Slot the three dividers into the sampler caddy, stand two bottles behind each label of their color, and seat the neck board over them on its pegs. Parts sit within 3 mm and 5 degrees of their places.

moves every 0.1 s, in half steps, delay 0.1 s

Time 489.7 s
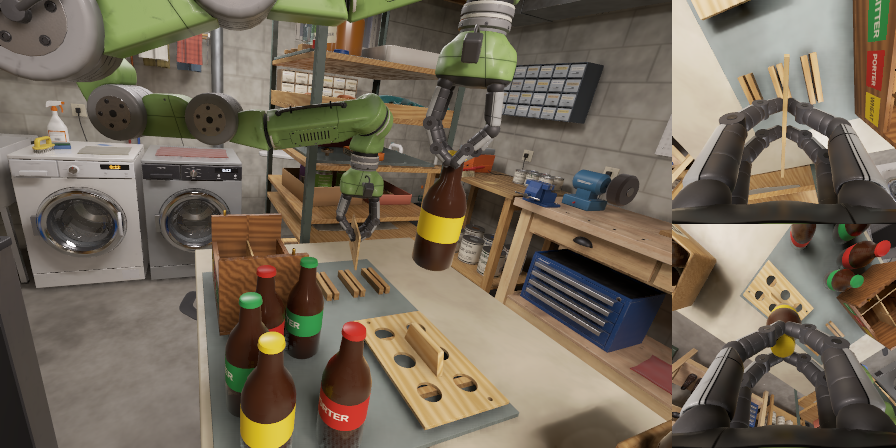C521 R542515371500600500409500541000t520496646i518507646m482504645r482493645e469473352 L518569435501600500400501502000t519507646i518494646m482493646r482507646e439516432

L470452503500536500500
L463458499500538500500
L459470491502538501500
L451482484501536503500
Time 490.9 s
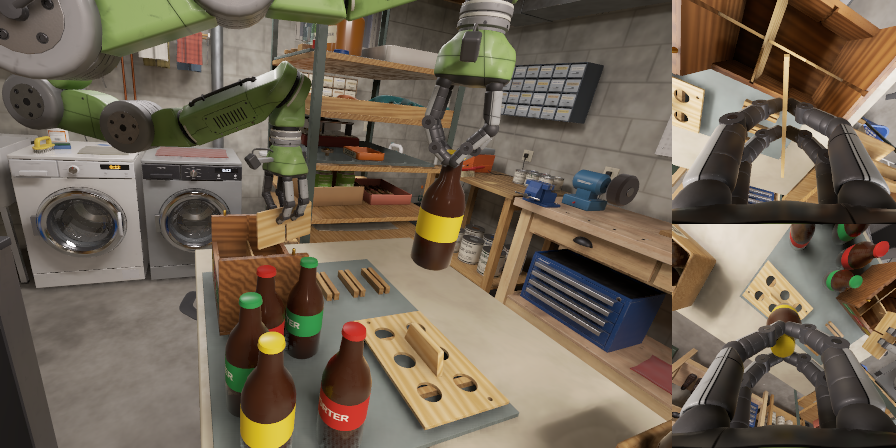C521 R542514371500600500409500541000t520496646i518507646m482504645r482493645e469473352 L474563425504600501434502575000t519507646i518494646m482493646r482507646e399526429

L436512482501536505500t500477487i500534477m500531480r500470481
L452510487500536507500
L467508492499532506500
L480506495500526504500
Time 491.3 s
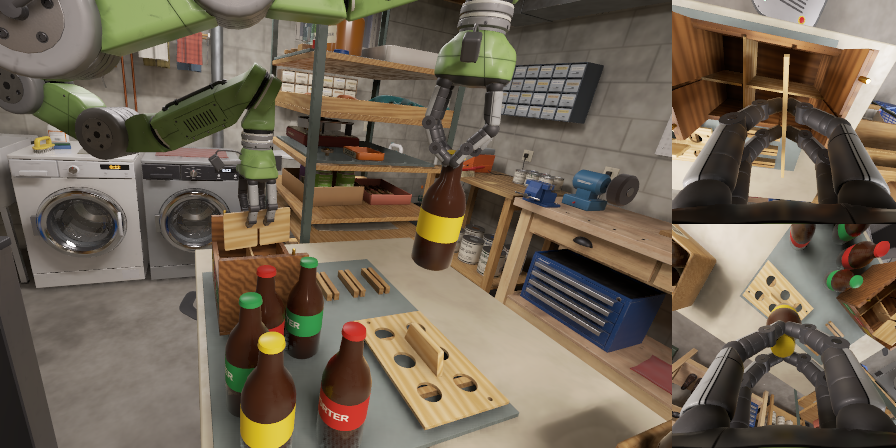C521 R542515371500600500409500541000t520496646i518507646m482504645r482493645e469473352 L464565422502600501454500589000t519507646i518494646m482493646r482507646e391528429

L489506498501516503500
L494508499501508503500
L496504500501504503500
hold
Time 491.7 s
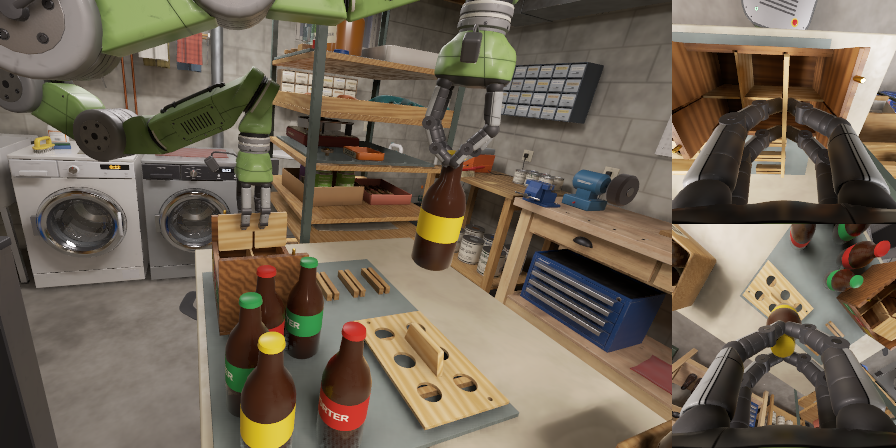C521 R542515371500600500409500541000t520496646i518507646m482504645r482493645e469473353 L463566422500600501463499593000t519507646i518494646m482493646r482507646e390529429

hold
L497502498498500499500
L497504498497500501500
L497504498
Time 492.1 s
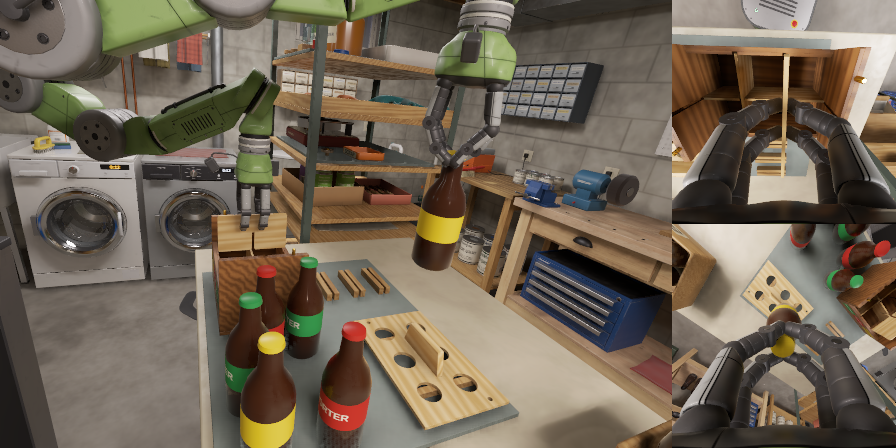C521 R542515371500600500409500541000t520496646i518507646m482504645r482493645e469473353 L463567422499600500464499593000t519507646i518494646m482493646r482507646e390529429

L496502500
L496504500498500499500
L496506500
L497508501
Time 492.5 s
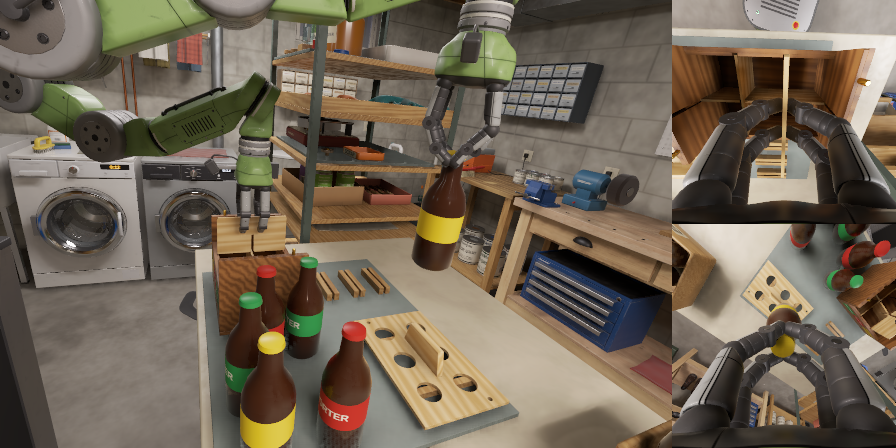C521 R542515371500600500409500541000t520496646i518507646m482504645r482493645e469473353 L463568421499600499464501593000t519507646i518494646m482493646r482507646e390530429

L498510499
L497508498
L496506500t500477486i500535476m500530481r500470482
hold
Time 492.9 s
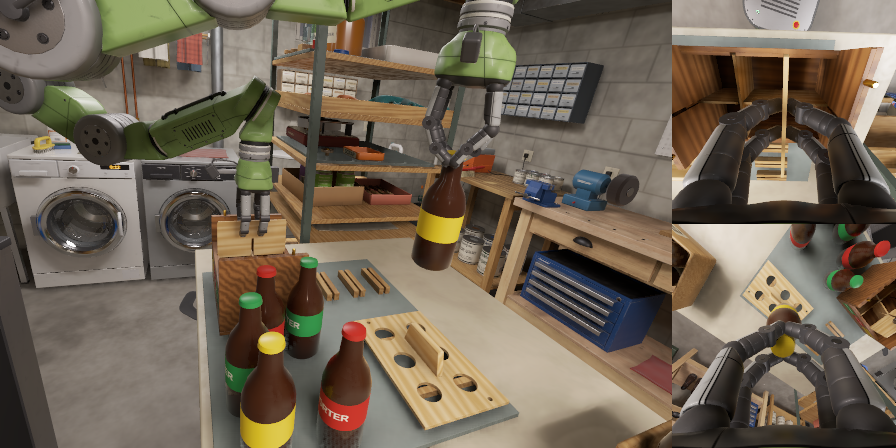C521 R542515371500600500409500541000t520496646i518507646m482504645r482493645e469473352 L463570421499600499464501593000t519507646i518494646m482493646r482507646e390531429

hold
hold
L497512498
L496528500
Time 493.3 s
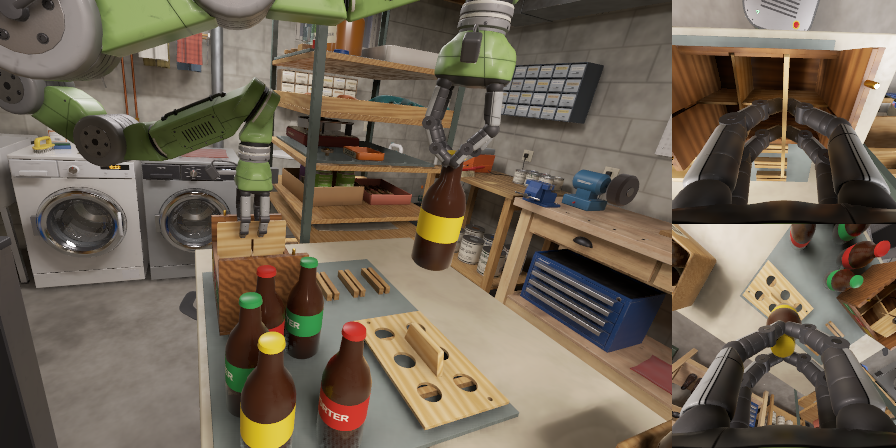C521 R542515371500600500409500541000t520496646i518507646m482504645r482493645e469473352 L463571421499600499464501593000t519507646i518494646m482493646r482507646e390532429

L497546501502500501500
L497558501
L498556499
L497542501
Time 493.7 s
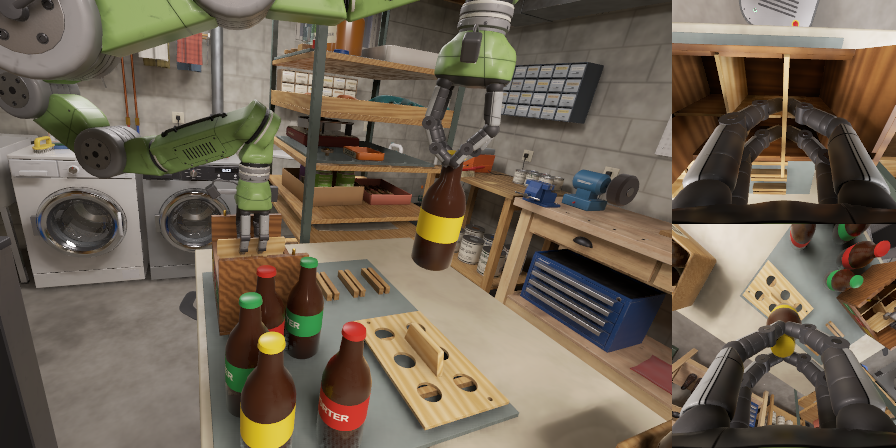C521 R542515371500600500409500541000t520496646i518507646m482504645r482493645e469473353 L463583422498600500464499593000t519507646i518494646m482493646r482507646e389539429

L496530500
L496522500
L497516498
L498510499
